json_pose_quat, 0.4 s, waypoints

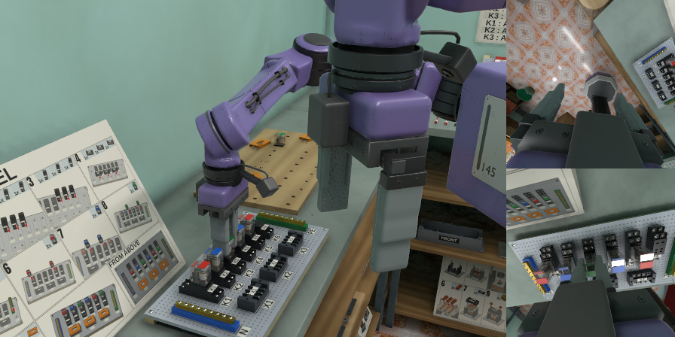R 562 -171 70, 0 0 -100, -65 -76 0, 20. L 542 249 330, 0 0 -100, 0 -100 0, 94. Camera 743 604 549, -26 -88 -39, -96 29 1
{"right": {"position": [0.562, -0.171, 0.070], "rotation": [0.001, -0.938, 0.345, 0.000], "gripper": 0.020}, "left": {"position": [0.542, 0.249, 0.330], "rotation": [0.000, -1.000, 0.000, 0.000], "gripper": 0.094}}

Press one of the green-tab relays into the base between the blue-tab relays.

{"right": {"position": [0.562, -0.171, 0.071], "rotation": [0.001, -0.939, 0.344, 0.000], "gripper": 0.031}}
